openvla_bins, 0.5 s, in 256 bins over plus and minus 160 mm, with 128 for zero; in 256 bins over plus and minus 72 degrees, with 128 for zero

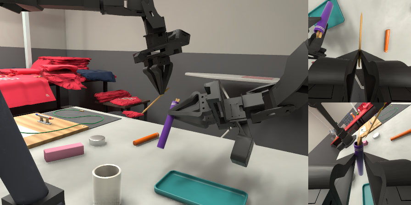R 43 26 482, -93 17 34, 38 43 82, 14. L 20 -33 575, 19 97 14, -59 0 80, 3. Camera 256, 3 -98 -20

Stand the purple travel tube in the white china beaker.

128 128 128 128 128 128 37 171 69 92 142 135 91 1
